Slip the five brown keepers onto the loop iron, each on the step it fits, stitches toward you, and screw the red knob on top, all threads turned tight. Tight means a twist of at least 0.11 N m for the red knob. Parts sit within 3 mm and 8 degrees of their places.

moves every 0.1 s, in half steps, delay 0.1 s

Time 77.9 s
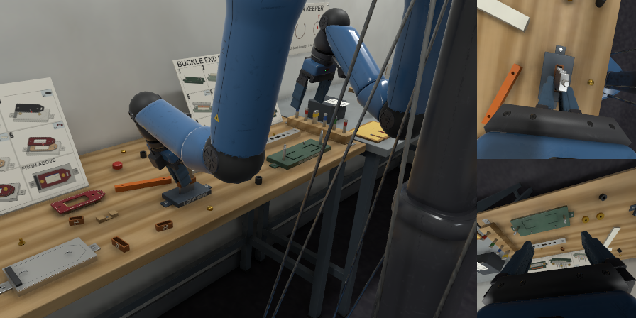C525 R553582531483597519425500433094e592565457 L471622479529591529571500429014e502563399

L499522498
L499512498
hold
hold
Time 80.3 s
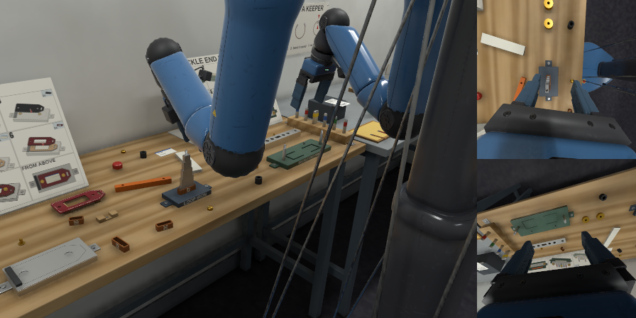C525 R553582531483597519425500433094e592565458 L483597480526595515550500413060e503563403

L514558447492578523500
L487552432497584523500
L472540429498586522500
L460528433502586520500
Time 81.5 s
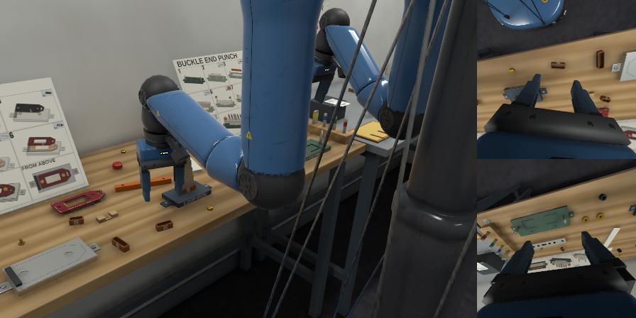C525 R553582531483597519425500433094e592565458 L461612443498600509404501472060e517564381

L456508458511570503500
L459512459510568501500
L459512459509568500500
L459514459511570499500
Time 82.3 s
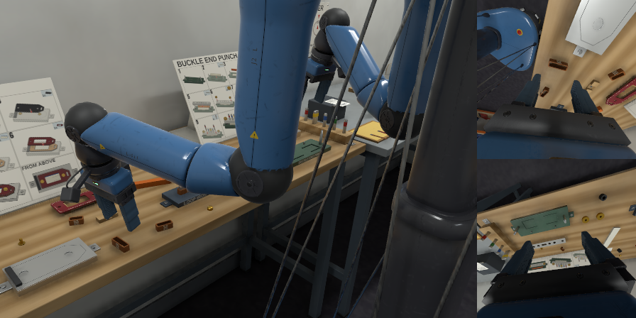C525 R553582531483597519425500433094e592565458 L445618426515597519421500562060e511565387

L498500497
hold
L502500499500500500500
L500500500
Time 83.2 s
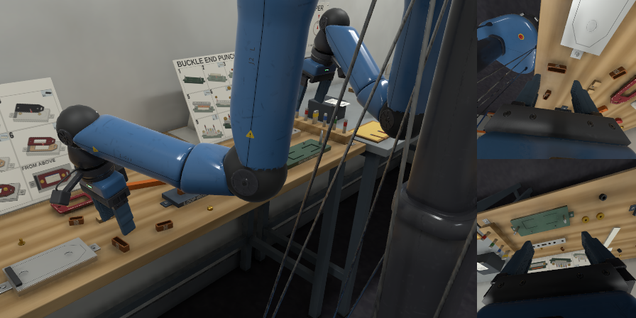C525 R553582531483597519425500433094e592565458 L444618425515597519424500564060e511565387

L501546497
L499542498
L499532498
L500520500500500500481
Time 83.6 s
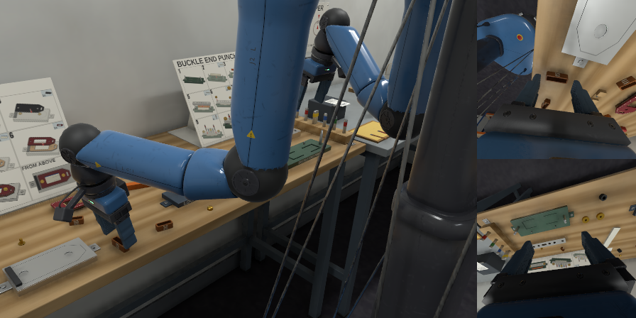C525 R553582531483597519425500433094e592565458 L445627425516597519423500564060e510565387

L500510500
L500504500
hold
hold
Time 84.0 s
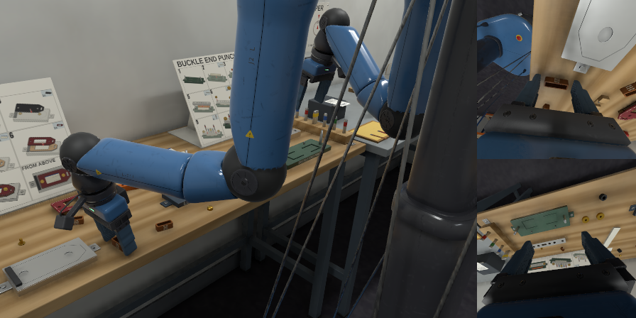C525 R553582531483597519425500433094e592565458 L444630425516597519423500564060e510565387

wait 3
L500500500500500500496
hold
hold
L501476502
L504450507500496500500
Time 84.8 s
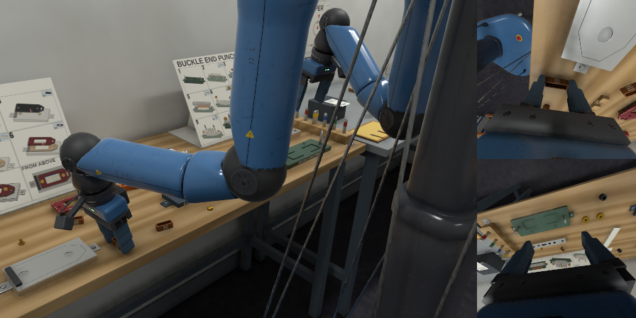C525 R553582531483597519425500433094e592565458 L444630425516597519423500564044e510565387

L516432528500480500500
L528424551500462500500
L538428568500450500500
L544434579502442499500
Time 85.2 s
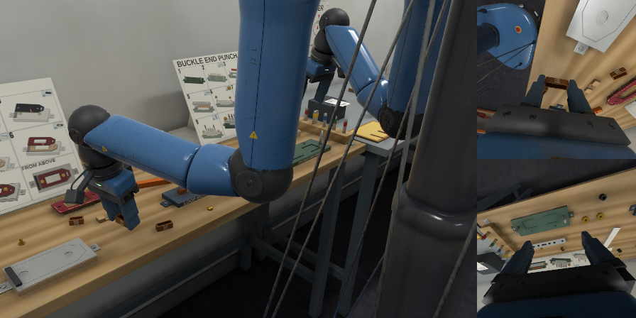C525 R553582531483597519425500433094e592565458 L447616431512597521414500551045e513565386

L546442582503440498500
L544450583503440498500
L543458581501438497500
L543460581502438499500
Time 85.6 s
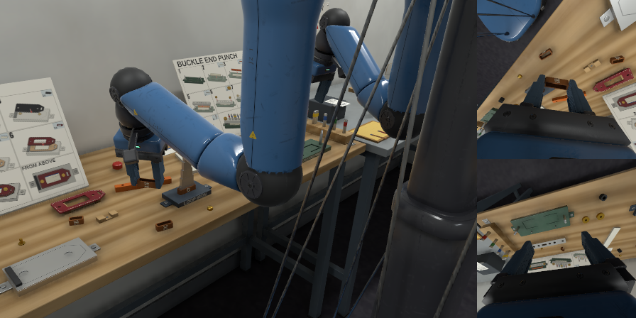C525 R553582531483597519425500433094e592565458 L457603449501597524400499509044e515565384

L542462584502438499500
L543468586502436499500
L541480582502436499500
L539490577502438499500
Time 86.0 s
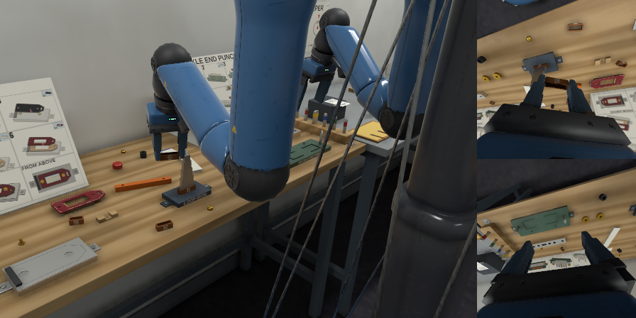C525 R553582531483597519425500433094e592565458 L467595469489597522410499456044e509565391

L527498561499450498500
L516504541499466498500
L509504520502484499500
L502502503502496499500
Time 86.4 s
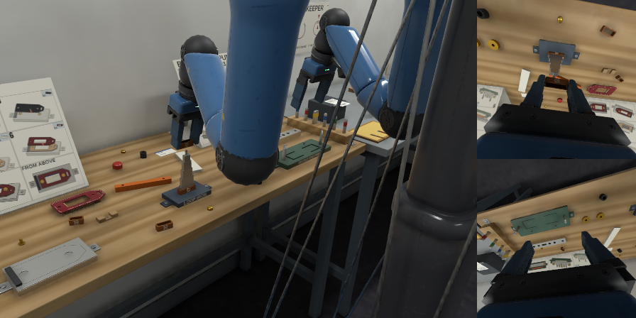C525 R553582531483597519425500433094e592565458 L472595480483597517428499430044e507564399

hold
L499498498500500500500
hold
L501500502
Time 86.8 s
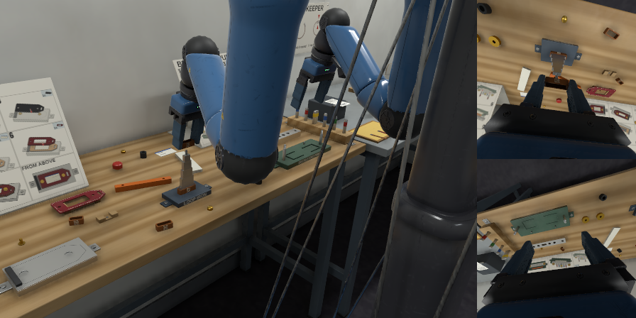C525 R553582531483597519425500433094e592565457 L472595481483597517430500429044e507564399

hold
hold
hold
L502508499
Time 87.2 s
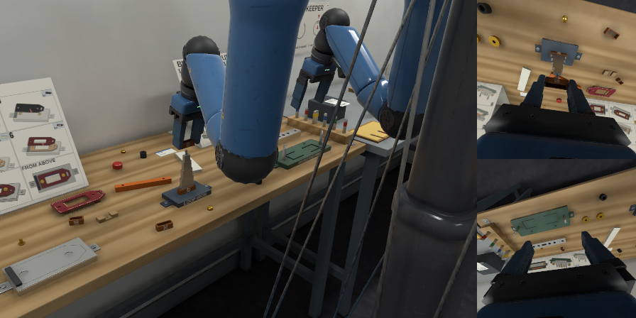C525 R553582531483597519425500433094e592565457 L473595481483597517430500429044e507564399

L503516501500498500500
L502522499
L502526499
L500532500
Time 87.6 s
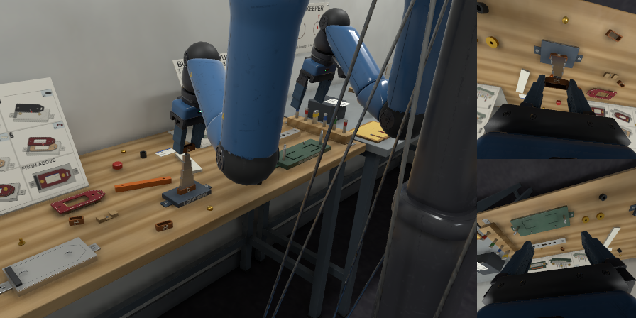C525 R553582531483597519425500433094e592565458 L473599481483597517430500428044e508564398

L500534500
L499538498
L500540500
L500542500
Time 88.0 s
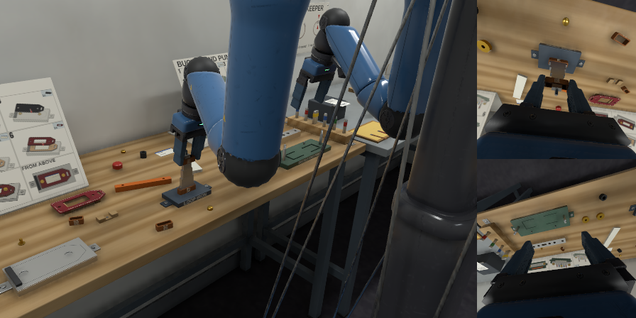C525 R553582531483597519425500433094e592565458 L473608481483597517430500428044e508564396

L502542499
L502538499
L500532500
L500528500
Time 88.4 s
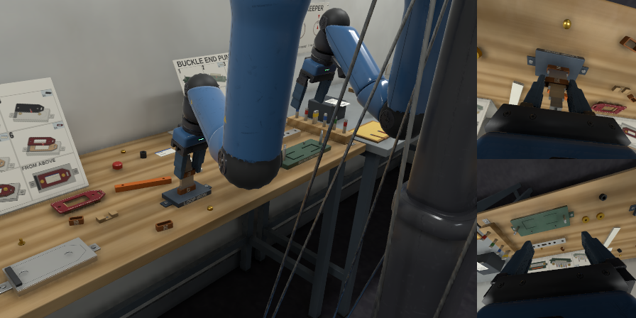C525 R553582531483597519425500433094e592565458 L473616481482597517430500428044e509564396

L502524499
L500512500
hold
hold
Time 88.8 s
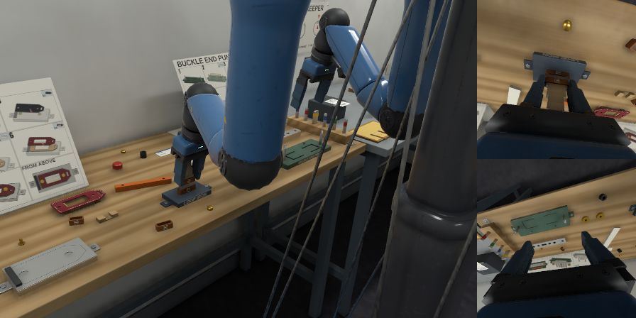C525 R553582531483597519425500433094e592565458 L473620481483597517430500428044e509564395

hold
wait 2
L501500502500500500511
hold
hold
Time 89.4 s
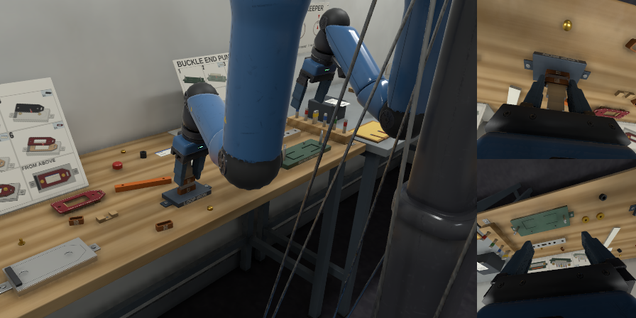C525 R553582531483597519425500433094e592565458 L473620481483597517430500428044e509564395

hold
hold
hold
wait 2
L499472498
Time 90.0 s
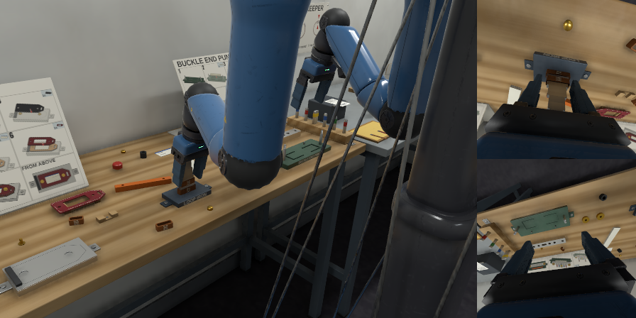C525 R553582531483597519425500433094e592565458 L473620481483597517430500428055e509564395

L499442498
L500414500
L502400499
L501418493500502500500
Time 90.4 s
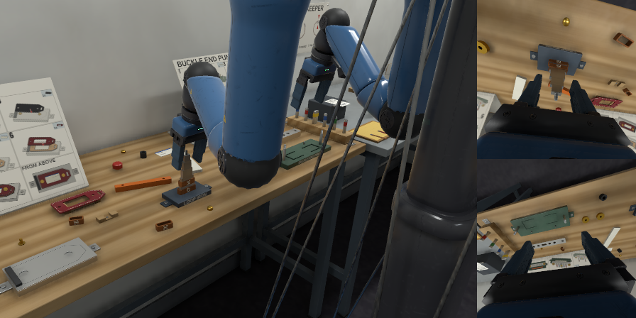C525 R553582531483597519425500433094e592565458 L473606481483597517430500428055e508564396

L499450482500504500500
L495490455498508501500
L490522425498512501500
L481548405500514500500
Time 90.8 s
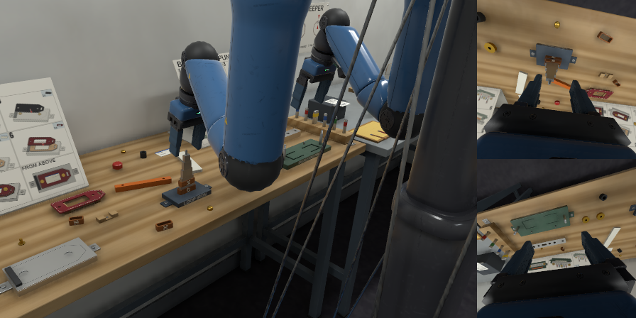C525 R553582532483597519425500433094e592565458 L472598474483597518427500432055e509564394

L474560400500516500500
L469566400500516500500
L472564408500514500500
L479550429500512500500
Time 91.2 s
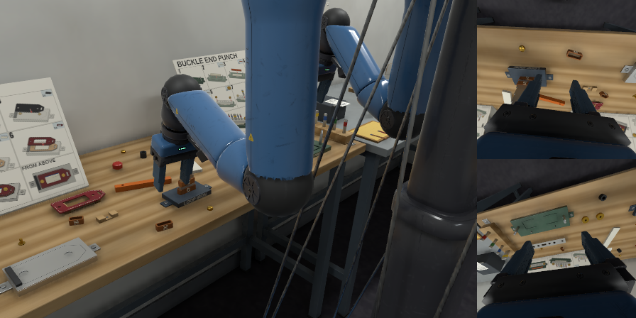C525 R553582531483597519425500433094e592565457 L466613450486597520419501442055e521563374

L485534453498508501500
L492518477
L498506492
hold
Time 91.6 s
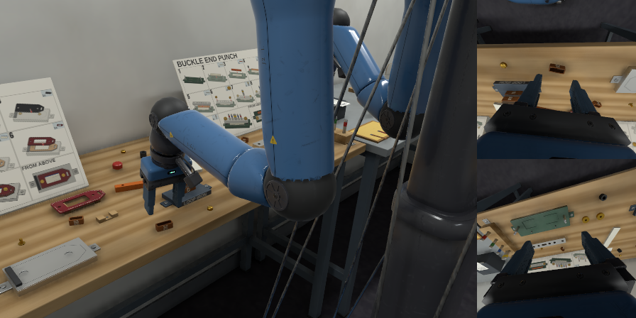C525 R553582531483597519425500433094e592565458 L464618443487597520417500445055e525562372

hold
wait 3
L501522502500502500500
L501542502500504500500
L501546502
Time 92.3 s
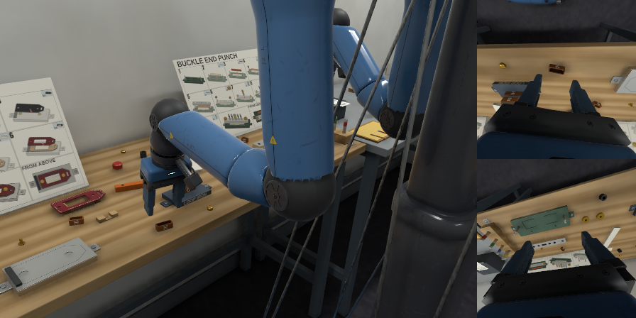C525 R553582531483597519425500433094e592565458 L464620443487597520416500445055e525562372

L500540500
L500530500
L500520500500500500479
L502510499
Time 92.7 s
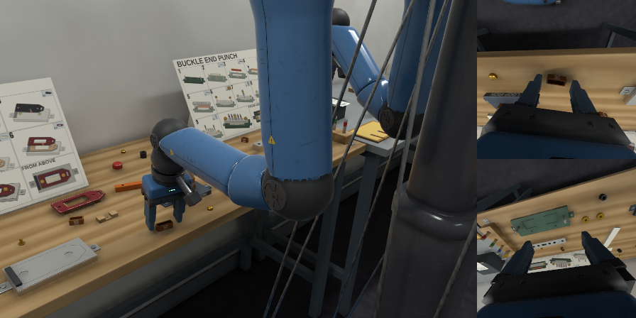C525 R553582531483597519425500433094e592565458 L464629443487597520416500446055e524563372

L502504499
L500502500
hold
hold
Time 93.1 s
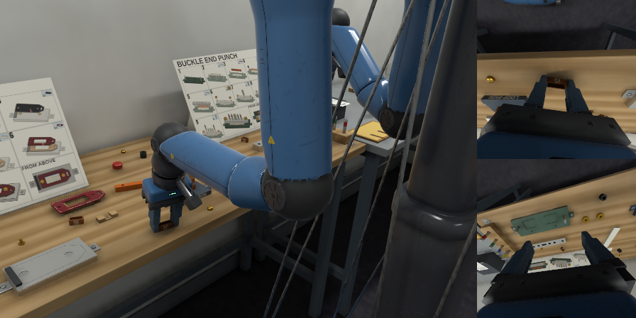C525 R553582531483597519425500433094e592565458 L464630443487597520416500446038e524563372

hold
L500500500500500500496
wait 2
L500480500
L502456503
L508440523500496500500
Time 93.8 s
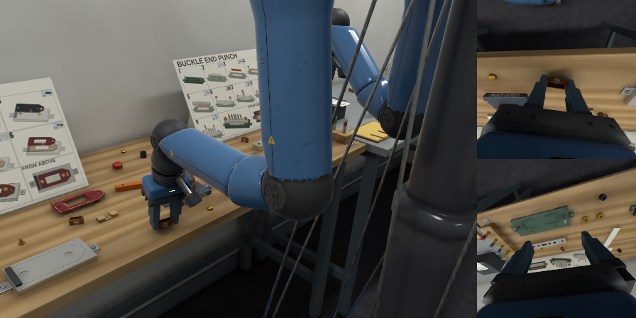C525 R553582531483597519425500433094e592565457 L464627444487597520416500446037e525563372

L515432547500492500500
L520426564500490500500
L524426576502488499500
L524426580502486499500
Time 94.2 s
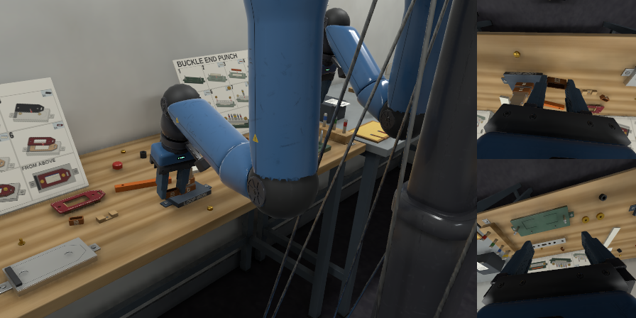C525 R553582531483597519425500433094e592565457 L468610457485597520420500440037e517564377

L523428581499486498500
L520436581499486498500
L514448579500488500500
L507472565500490500500
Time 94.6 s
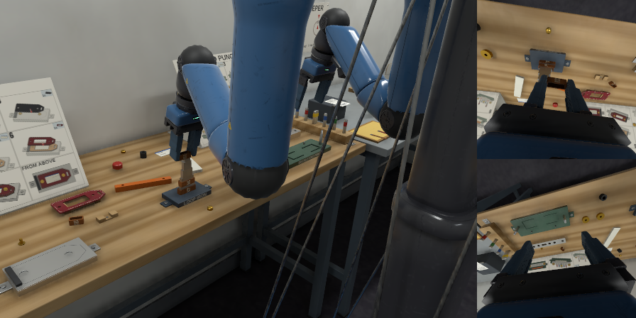C525 R553582531483597519425500433094e592565458 L472597472483597518426500432037e511565389

L500494546502492499500
L498502522
L499500507
L500498500500500500500
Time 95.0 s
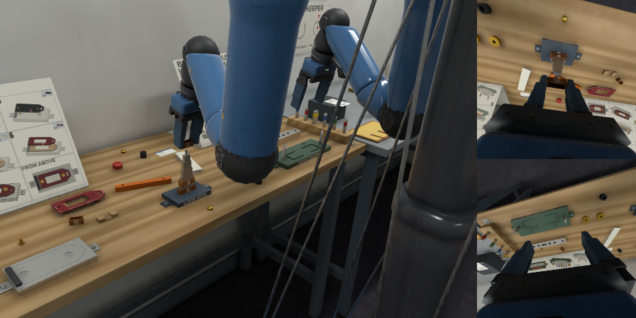C525 R553582531483597519425500433094e592565458 L473595481483597517429500429037e507564399

hold
L500500500
hold
hold
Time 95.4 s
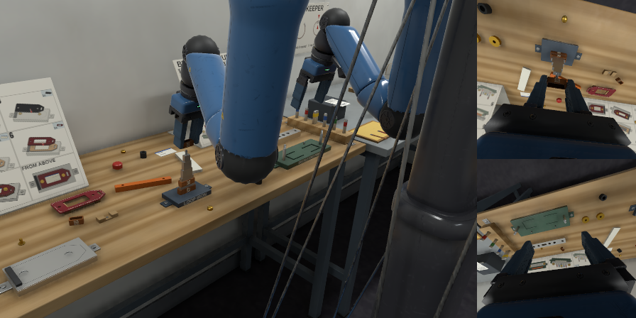C525 R553582531483597519425500433094e592565457 L473595481483597517430500429037e507564399

hold
L502508499
L502518499
L502524499
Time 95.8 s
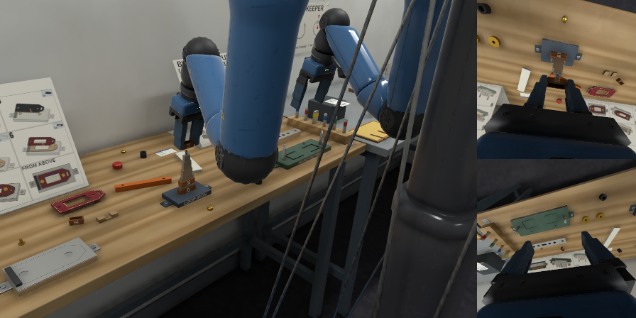C525 R553582531483597519425500433094e592565458 L473596481483597517430500429037e507564399

L502526499
L500530500
L500534500
L499540498
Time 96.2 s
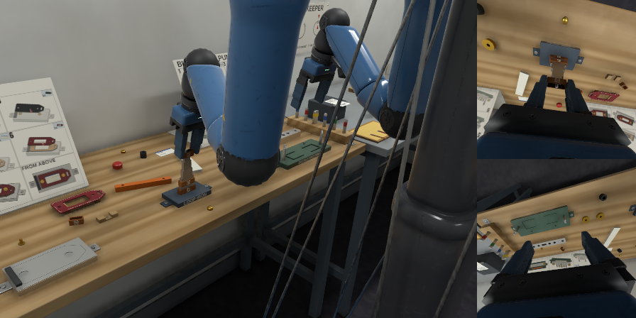C525 R553582531483597519425500433094e592565458 L473603481483597517430500429037e508564398

L500542500
L500538500
L500532500
L502528499
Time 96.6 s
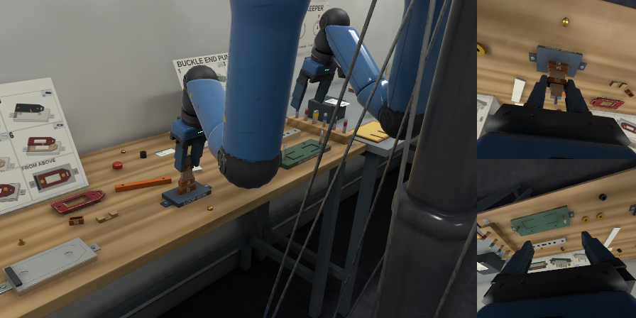C525 R553582531483597519425500433094e592565458 L473612481483597517430500429037e509564396

L502522499
L500512500
hold
hold
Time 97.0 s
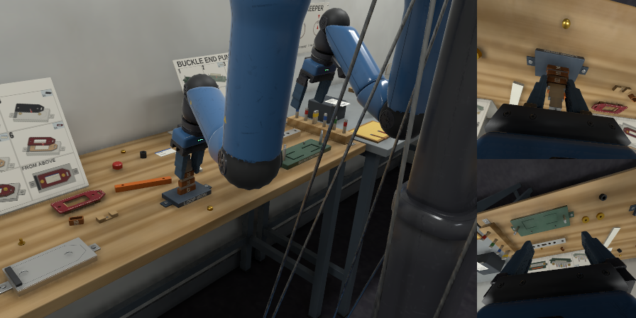C525 R553582531483597519425500433094e592565458 L473615481483597517430500429037e509564395

hold
L500500500500500500511
hold
hold
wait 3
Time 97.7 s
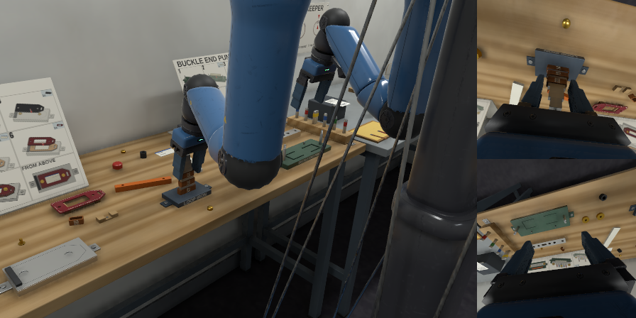C525 R553582531483597519425500433094e592565457 L473616481483597517430500429048e509564395

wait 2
L500474500
L500448500
L500426500
L499420498
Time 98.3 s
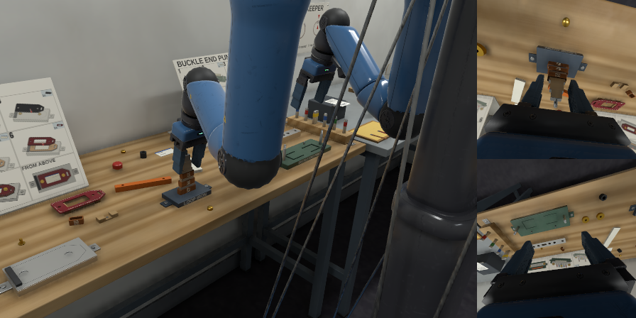C525 R553582531483597519425500433094e592565458 L473610481483597517430500429048e508564396

L493436488
L485460474497504499500
L470486446495510496500
L455506420494516494500
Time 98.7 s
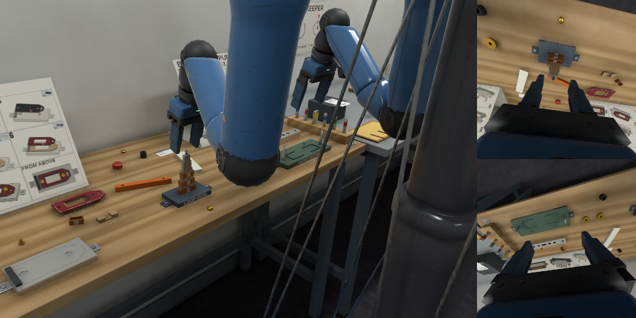C525 R553582531483597519425500433094e592565458 L471596478483597517429500430048e508564397

L446518404493518495500
L444522401493518495500
L442524400493520495500
L442524400491520496500
